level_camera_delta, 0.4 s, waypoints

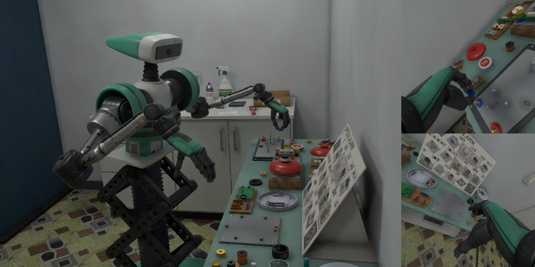R -51 455 1149, 0 100 -1, 92 0 -39, 96, tips 15 -12 123, 21 106 124, 4 106 125, -13 107 122, -28 104 102. L 357 560 1970, 1 100 0, -89 1 45, 11, tips 15 -33 124, 24 -59 125, 6 -58 125, -10 -42 56, -22 -42 51. Base. Camera 648, -2 28 96, 100 7 0

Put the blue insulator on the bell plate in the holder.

R500500500500500500500t500500500i500500500m500500500r500500500l500500500 L494517523500503501489t502488496i498508497m500505498r500500500l500500500 B500500500
